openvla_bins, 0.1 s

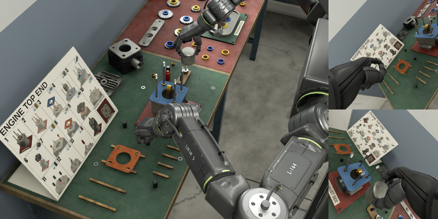R 83 -200 1444, -1 69 73, -100 -4 3, 43, tips 13 10 105, 20 65 105, 5 66 105, -8 35 47, -18 35 43. L -33 90 1126, 0 69 72, 80 44 -42, 0, tips 28 -65 79, 24 -92 102, 5 -34 54, -8 -32 49, -18 -32 46. Base. Camera 1954, 1 -68 -73

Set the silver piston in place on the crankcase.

122 129 117 127 137 139 89 128 128 128 128 128 128 128 128 128 128 128 128 128 128 128 128 128 128 128 128 128 0 128 128 128 128 128 128 128 128 128 128 128 128 128 128 128 128 128 128
